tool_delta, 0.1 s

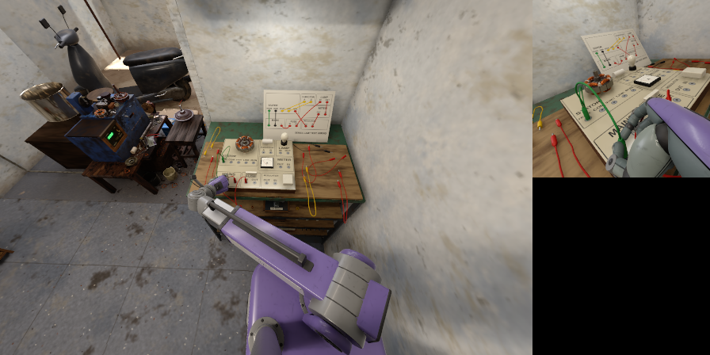R -244 738 520, -35 67 66, 88 0 47, 0, tips 21 36 105, 20 55 102, 7 32 73, -8 28 67, -17 31 58. Base. Head 2 55. Camera 1667, 0 81 58, 100 0 0

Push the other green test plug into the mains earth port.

R493500507500500500500t499519488i503485489m500500497r500500498l500501499 B500500500
